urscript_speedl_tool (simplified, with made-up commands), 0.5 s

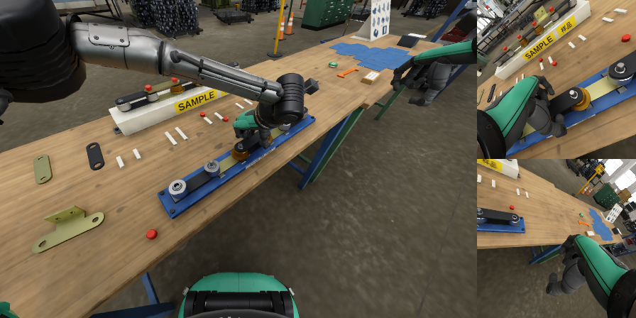R 412 211 375, 0 100 1, 0 -1 100, 29, tips 16 16 107, 16 78 108, 6 43 74, -10 40 66, -21 39 59. L 47 339 357, 8 99 6, 64 0 -77, 30, tips 16 -16 107, 17 -78 108, 6 -44 71, -10 -41 62, -22 -40 56. Base. Head 0 40. Camera 389, 0 77 64, 100 0 0

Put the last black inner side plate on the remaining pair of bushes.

right: speedl(in_tool([0.000, 0.000, 0.000, 0.00, 0.00, 0.00]), a=5)
right: rq_move(176)
right: set_thumb([0.000, 0.000, 0.000])
right: set_index([0.000, 0.000, 0.000])
right: set_middle([0.000, 0.000, 0.000])
right: set_ring([0.000, 0.000, 0.000])
right: set_little([0.000, 0.000, 0.000])
left: speedl(in_tool([0.001, 0.000, -0.017, 0.00, 0.00, 0.00]), a=5)
left: rq_move(174)
left: set_thumb([0.000, 0.000, 0.000])
left: set_index([0.000, 0.000, 0.000])
left: set_middle([0.000, 0.000, 0.004])
left: set_ring([0.000, 0.000, 0.006])
left: set_little([-0.001, 0.001, 0.008])
set_base([0.000, 0.000, 0.000])
set_head([0.00, 0.00])
